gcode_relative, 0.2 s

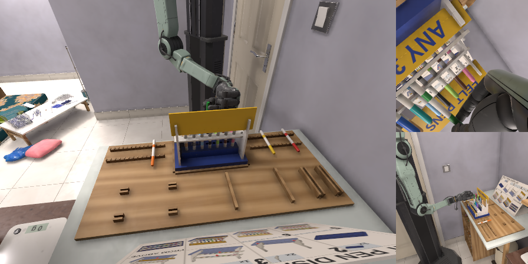R 164 488 191, 93 24 27, -27 96 7, 0, tips 19 44 148, 22 69 151, 8 54 78, -13 50 70. Base. Camera 453 913 489, -39 -68 -62, -86 51 -1

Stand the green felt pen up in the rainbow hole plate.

G91 G1 X-0.4 Y-0.3 Z-19.7
